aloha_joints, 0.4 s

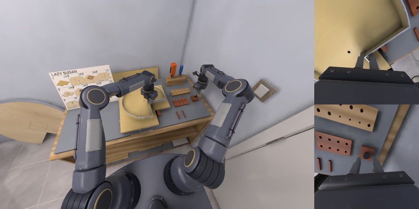R joints 39 53 28 53 -43 74 -32, 565 -494 104, 0 0 -100, 35 -94 0, 36. L joints -17 69 32 58 -48 76 9, 546 -88 129, -1 0 -100, -69 -72 1, 15. Torso joints 552. Base. Head -14 52. Camera 48 -20 739, 60 -15 -79, -24 -97 0
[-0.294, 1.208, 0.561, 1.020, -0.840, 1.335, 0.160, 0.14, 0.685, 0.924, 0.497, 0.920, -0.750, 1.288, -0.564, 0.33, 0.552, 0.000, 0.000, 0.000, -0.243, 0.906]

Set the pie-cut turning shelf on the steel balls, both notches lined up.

[-0.300, 1.202, 0.548, 1.037, -0.854, 1.320, 0.182, 0.00, 0.685, 0.924, 0.497, 0.921, -0.750, 1.288, -0.564, 0.33, 0.553, 0.000, 0.000, 0.000, -0.243, 0.906]
